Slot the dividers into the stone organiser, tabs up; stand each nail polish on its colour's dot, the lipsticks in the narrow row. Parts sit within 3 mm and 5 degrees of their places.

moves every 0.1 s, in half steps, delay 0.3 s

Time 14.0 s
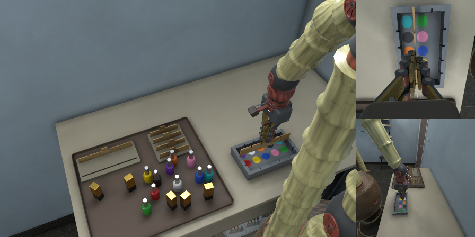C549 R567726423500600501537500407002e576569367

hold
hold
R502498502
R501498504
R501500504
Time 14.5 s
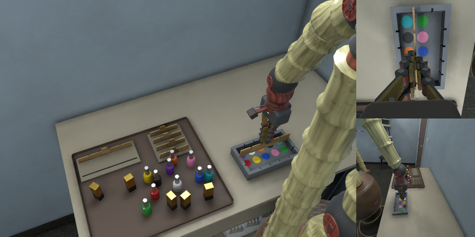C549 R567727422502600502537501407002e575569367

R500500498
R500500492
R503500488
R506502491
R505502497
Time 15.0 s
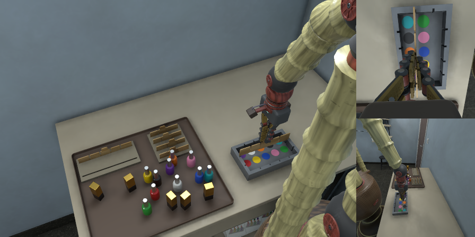C549 R567727423502600502536501407002e575570368

R502502500
hold
R500500500
hold
hold
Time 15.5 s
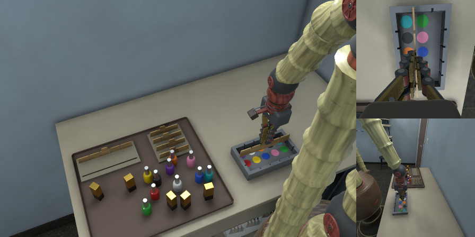C549 R567728422501600502537501407002e575570368

R500494498
R502490498500502500500
R502488498
R502488498
hold
hold
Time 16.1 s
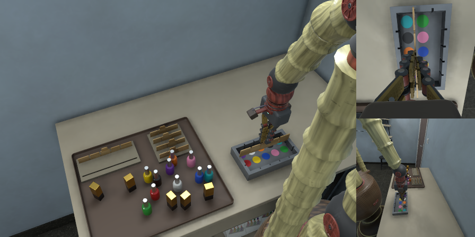C549 R567727422501600502537501407002e575569367

hold
R500498498500500498500
R501500496503498495500
R501502496
R501502496
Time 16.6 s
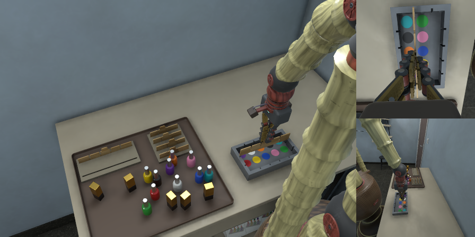C549 R567726422501600501536501407002e575569367

R502500500
hold
R501500504
R501498504
R500498500
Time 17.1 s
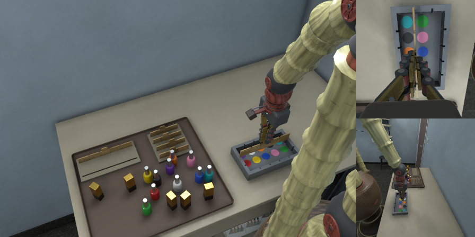C549 R567727422503600503537501407002e575569367

R499498494
R502500490
R506500491
R505502497
R502502500
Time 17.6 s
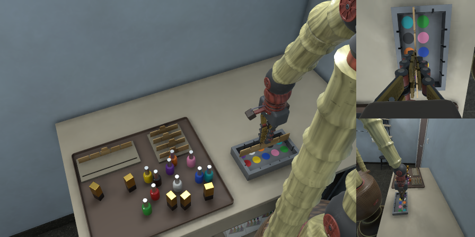C549 R567727422504600503537501407002e574570367

hold
hold
hold
R504488499497500505500
R504482499494502509500
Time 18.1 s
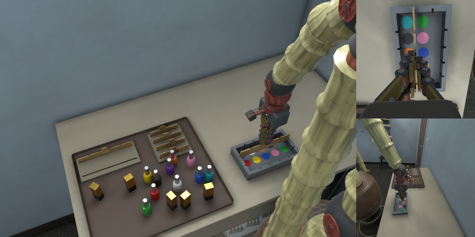C549 R567728422504600503537501407002e574570368

R504482501
R502488498499500504500
hold
R500494498500500500500
hold
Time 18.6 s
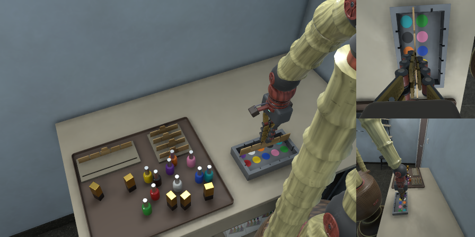C549 R567726423500600500536500407002e576569367

hold
hold
R502502498502500498500
R500508498505498495500
R498508498
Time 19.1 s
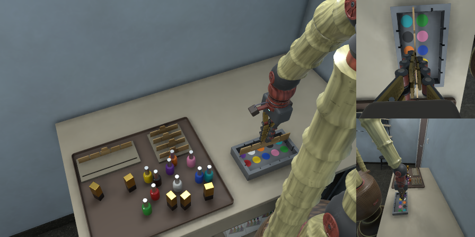C549 R567725423499600500536500407002e576569367

R498504498
R501502496
R503502495
R506502493
R508504493
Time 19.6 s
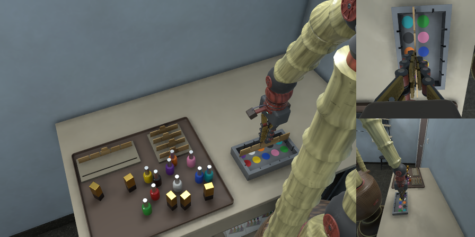C549 R567727423503600502537501407002e575569367

R503504495
R496504499
R497504503
R501502504
R504502501
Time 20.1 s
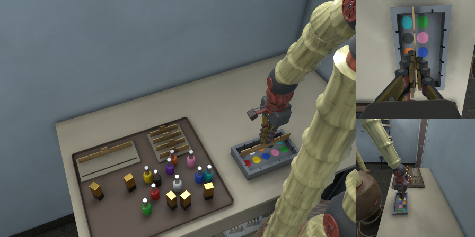C549 R567727422502600503537502407002e575569367

R505504497
R503504495
hold
hold
hold
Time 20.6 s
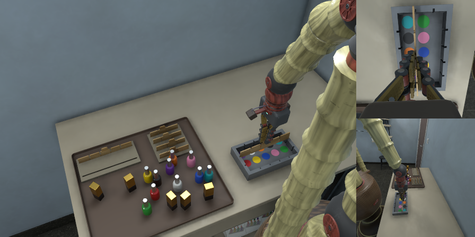C549 R567728423502600502537501407002e575570368

R503494497499502504500
R505488497499502506500
R504484499499500506500
R504486499
hold
hold
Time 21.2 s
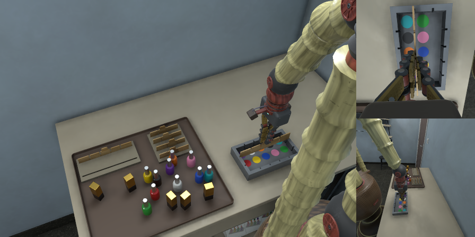C549 R567727422501600502537502407002e576569368

R500496498
hold
hold
R503500497497502503500
R500504498496502507500
R502506498
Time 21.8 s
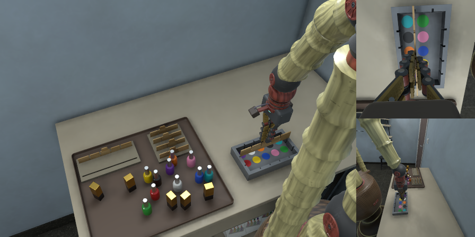C549 R567726423500600502537502407002e576569367

hold
R500500498
R500500500
R502500502
R501502504
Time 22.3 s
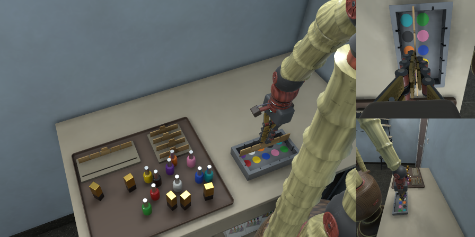C549 R567727423496600500536501407002e577570368

R500502500
R499502494
R502502490
R506504491
R505504495
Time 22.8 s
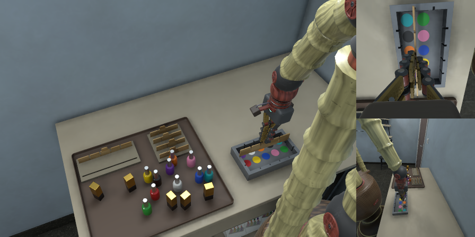C549 R567727423496600499536501407002e577570369

R502504498
hold
hold
hold
R501492496501500494500
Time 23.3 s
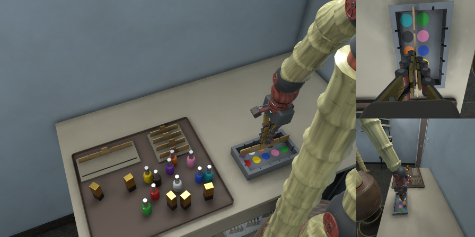C549 R567728423495600500536501407002e577570369

R501486496502498490500
R500482498
R500486498
hold
hold
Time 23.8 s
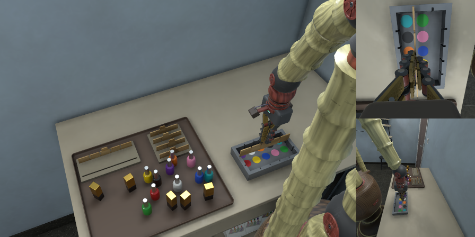C549 R567727422500600501537501407002e576569368

hold
R502496498
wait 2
R502498498
R502500498502500498500
hold
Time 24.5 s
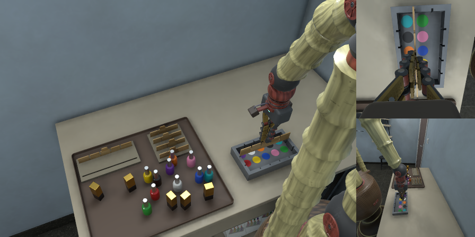C549 R567726422500600501537501407002e576569367

R503500497
R503500497500498500500
hold
R500498498500500500500
R500498500500504500500
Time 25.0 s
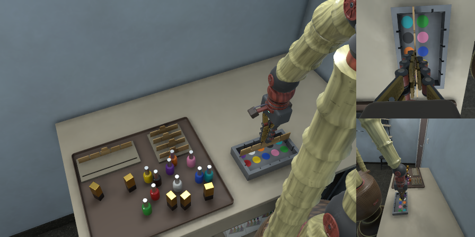C549 R567726422501600502537501407002e576569367

R500498500
R500498500
R499498496
R497498493500498498500
hold
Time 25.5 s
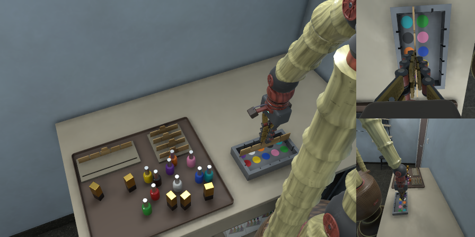C549 R567727423501600501536501407002e575569368

hold
hold
hold
R504496499
R504494499502500498500
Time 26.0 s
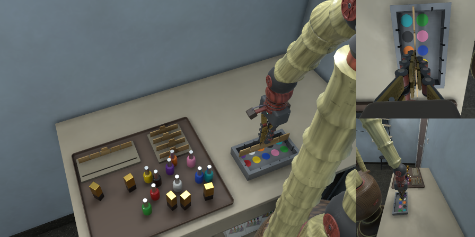C549 R566727422502600501537501407002e575569367

R506494499
R504496499500498498500
R504498499500498498500
hold
hold
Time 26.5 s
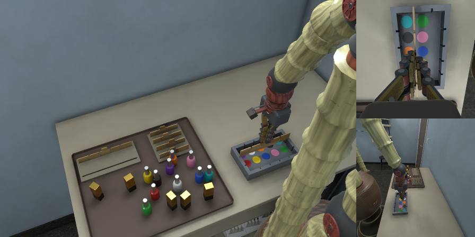C549 R567726422502600502537501407002e575569367

R500500500500504498500
R498500500
R497500497503500497500
R499500496
hold
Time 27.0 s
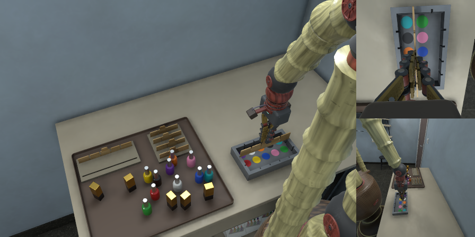C549 R567726422503600502537500407002e575569367

hold
hold
R502498498500500502500
hold
R502498498500500502500
R502498498500502502500
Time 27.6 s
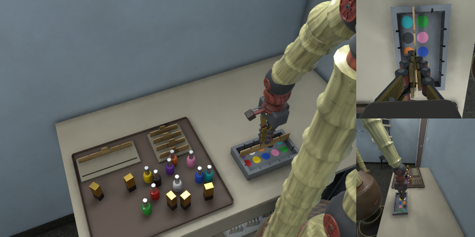C549 R567727422504600503537501407002e574569367

R503498497
R503498497500502502500
R502498498500500502500
R500500500500496502500
R502502500500498502500
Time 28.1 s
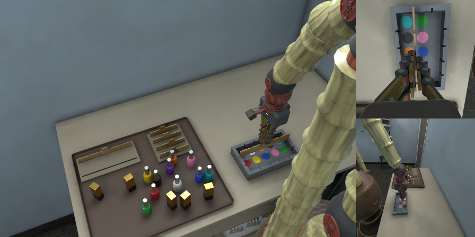C549 R567727422503600502536501407002e575569367

R504502499500500502500
hold
hold
hold
R503506497
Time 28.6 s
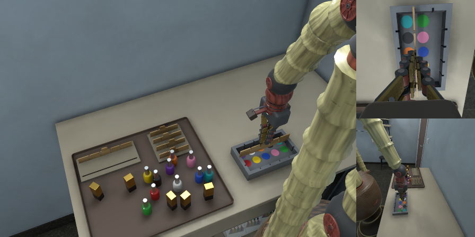C549 R567728422502600502537501407002e575570368

R502514498
R502522498
R502520498
R502516498
R502508498
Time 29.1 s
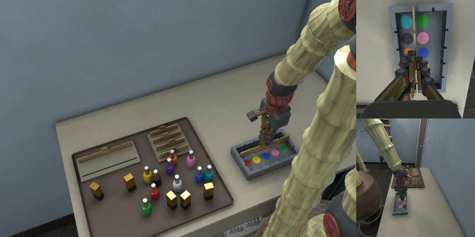C549 R567730422502600502537501407002e575571370

R502504498500500502500
hold
hold
hold
R502498498500500500510
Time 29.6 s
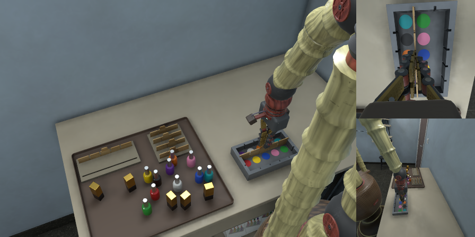C549 R567734423501600502537501407002e575573373

R502498498500500500507
hold
hold
R501498496
hold
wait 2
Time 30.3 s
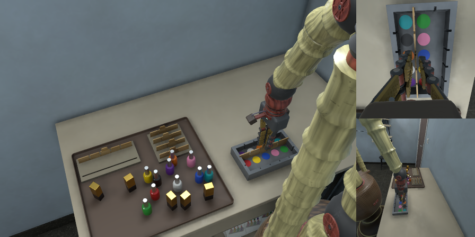C549 R567734423501600502537501407013e574573373

R502480498
R494462499
R463448500
R427448498
R400464500
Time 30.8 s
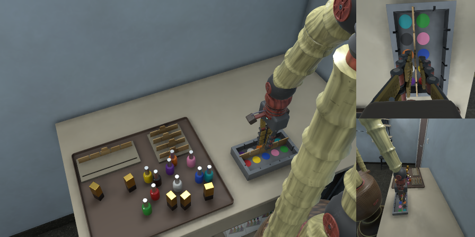C549 R567731423501600502537501407013e575571370

R387482500498500502503
R383496501
R383498501
R384498499
R382496498
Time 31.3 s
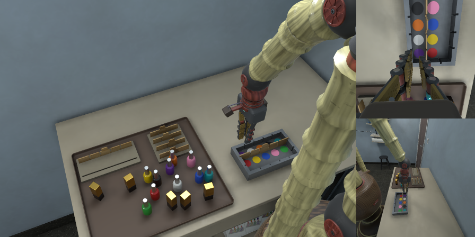C549 R546724423502600501537501407013e567569366

R382496498
R383498501
R383498501
R383498501
R384498499
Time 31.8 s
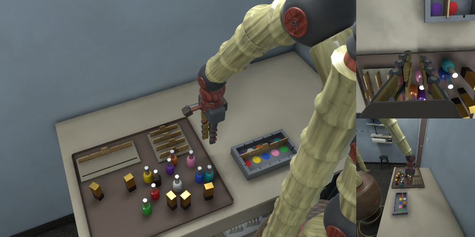C549 R516723423502600501537500407016e552573367

R384498499
R383498501
R383496501
R384498499
R384498499499500504500
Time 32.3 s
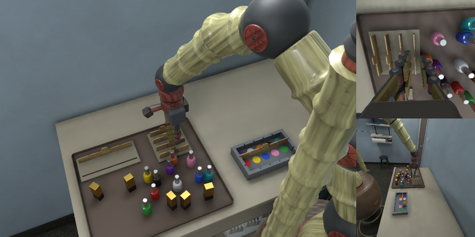C549 R486723423502600501537500407016e537579369

R384498499
R383496501
R383496501
R385498499
R390508498
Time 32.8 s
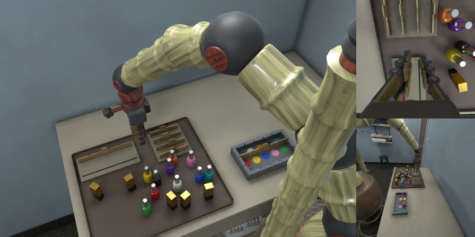C549 R456723423502600500537500407016e522589370

R398516500500500502500
R427524498
R459526499
R488518497
hold
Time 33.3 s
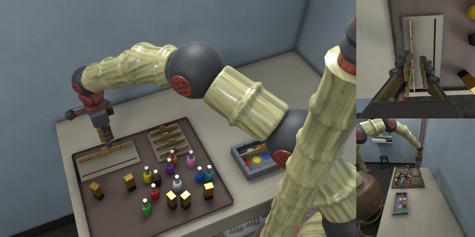C549 R427727424502600500537499407016e503608372

R502496498
hold
hold
hold
R502508498
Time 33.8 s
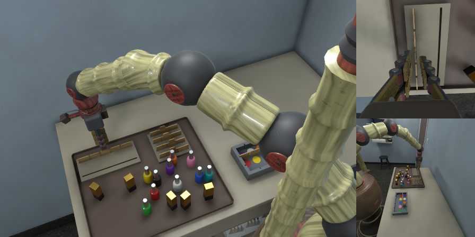C549 R425729424501600500537499407016e502611372

R502518498
R504526499
R502522498
R502512498
R503502497
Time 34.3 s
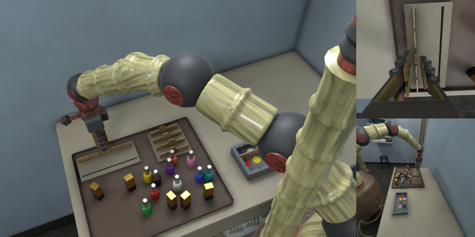C549 R425732424501600500537499407016e501612373

hold
R503496497500500500484
hold
hold
hold
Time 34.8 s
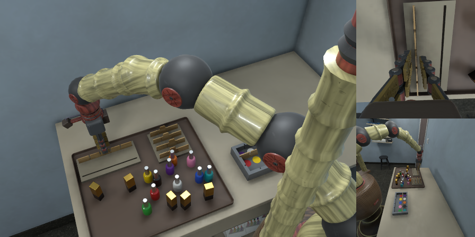C549 R425735424501600500537499407016e501614373

hold
hold
hold
hold
hold
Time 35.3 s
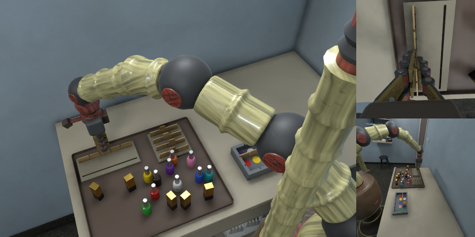C549 R425735424501600500537499407003e501614373

hold
R502494498
R502486498
R502476498
R502460498
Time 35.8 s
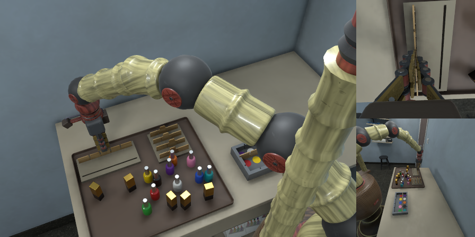C549 R425735424501600500537499407002e501614373

R507444497
R523422497
R546410494
R575420494
R600442491
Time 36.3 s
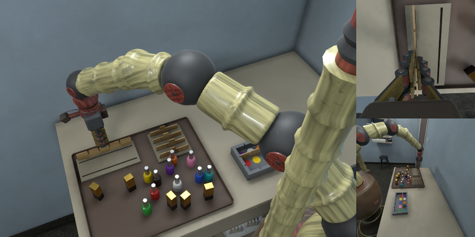C549 R425727424501600500537500407002e502610372

R615466491
R617476491
R619486490
R619492490
R621496490
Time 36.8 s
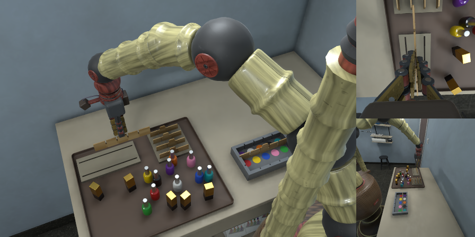C549 R447713422500600500537500407002e517591368

R619496490
R619496490
R619496490
R621498490
R619498490
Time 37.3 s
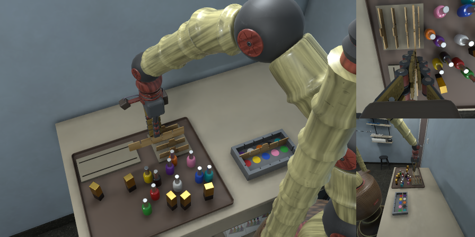C549 R476712420500600500537500407002e534578365

R619496490
R619496490
R621498490
R619498490
R619498490
